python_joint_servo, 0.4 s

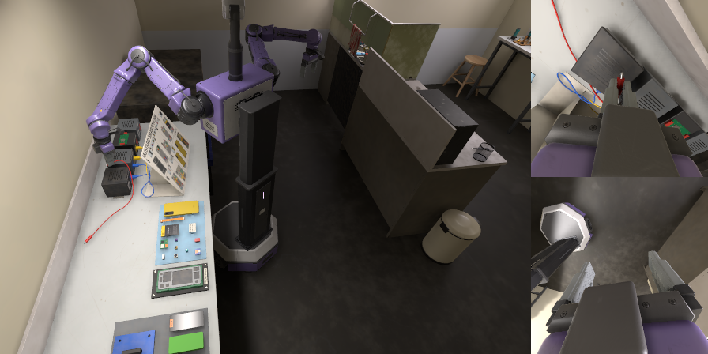R joints 112 20 -106 116 -146 107 8, 78 -613 326, 0 0 -100, 0 -100 0, 94. L joints 126 4 -56 112 76 -50 6, 322 564 157, 0 7 -100, 100 -6 0, 10. Torso joints 832. Base. Camera -898 846 1154, 46 -54 -71, -72 -69 6
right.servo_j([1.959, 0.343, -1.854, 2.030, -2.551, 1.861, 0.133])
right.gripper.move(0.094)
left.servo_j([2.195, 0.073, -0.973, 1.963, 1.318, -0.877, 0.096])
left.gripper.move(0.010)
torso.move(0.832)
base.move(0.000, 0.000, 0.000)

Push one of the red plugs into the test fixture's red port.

right.servo_j([1.960, 0.344, -1.855, 2.029, -2.554, 1.862, 0.132])
left.servo_j([2.240, -0.133, -0.737, 2.190, 1.431, -0.699, 0.120])
left.gripper.move(0.000)
